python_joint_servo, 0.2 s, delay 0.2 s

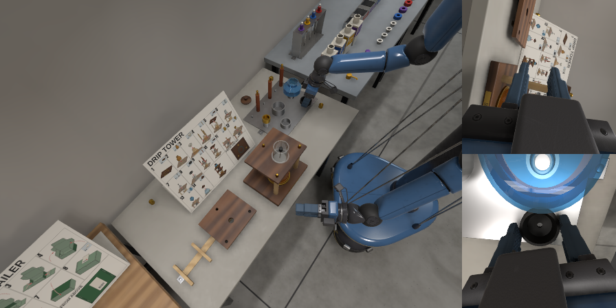R joints 6 1 78 -2 -70 10, 467 -262 22, 17 -5 -98, -26 -96 0, 58. L joints 27 -10 67 129 -36 -49, 497 315 101, 99 0 -13, 13 0 99, 30. Torso joints 763. Base. Camera 587 598 988, 18 -47 -86, -98 -15 -12
right.servo_j([0.102, 0.026, 1.360, -0.031, -1.213, 0.172])
right.gripper.move(0.058)
left.servo_j([0.475, -0.171, 1.165, 2.248, -0.627, -0.848])
left.gripper.move(0.030)
torso.move(0.763)
base.move(0.000, 0.000, 0.000)

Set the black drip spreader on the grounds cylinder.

right.servo_j([0.101, 0.022, 1.383, -0.031, -1.232, 0.173])
right.gripper.move(0.049)
